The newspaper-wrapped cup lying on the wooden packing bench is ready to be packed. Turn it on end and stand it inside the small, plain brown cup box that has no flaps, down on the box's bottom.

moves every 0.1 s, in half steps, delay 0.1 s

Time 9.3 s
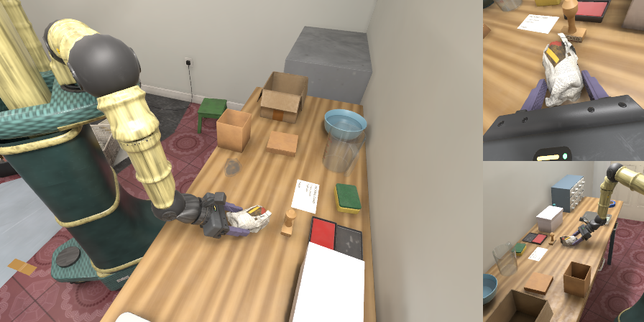C543 R505651349579559520525500403067e446540346

R500502500500500500490
R498502499500500500490
hold
hold
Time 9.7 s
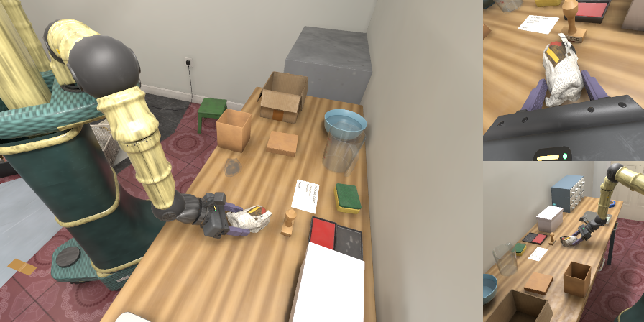C543 R505651349579558520525500403067e446540346

hold
R498484509499496507500
R497462520496492515500
R496438537494486521500
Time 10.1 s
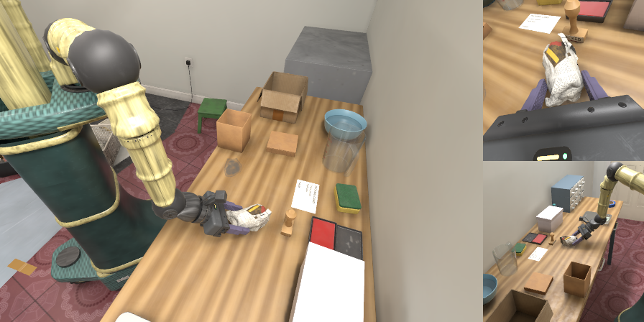C543 R505649350576561521526500404066e446538347

R493422551492482527500
R492420558490480528500
R493426561490480528500
R492432565488480528500
